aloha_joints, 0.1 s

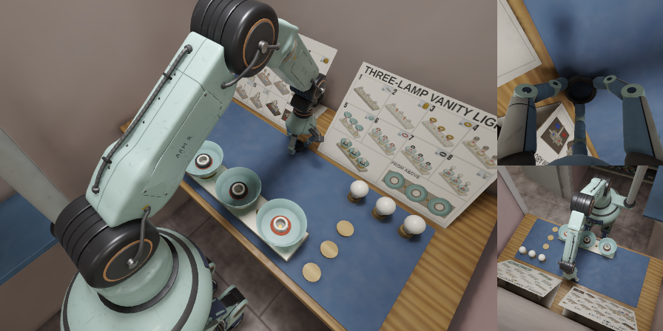R joints -1 46 88 0 40 -131, 548 14 41, -1 0 -100, -68 74 1, 45, tips 0 -30 146, 27 15 146, -27 15 146. Torso joints 291. Base. Camera 41 -279 743, 39 42 -82, 69 -72 -4
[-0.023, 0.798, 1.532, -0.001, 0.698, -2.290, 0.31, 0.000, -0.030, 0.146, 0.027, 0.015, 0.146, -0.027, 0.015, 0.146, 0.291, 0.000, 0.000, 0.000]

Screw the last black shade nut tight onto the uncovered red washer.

[-0.002, 0.692, 1.631, 0.003, 0.705, -2.314, 0.21, 0.000, -0.015, 0.140, 0.007, 0.004, 0.137, -0.007, 0.004, 0.137, 0.291, 0.000, 0.000, 0.000]
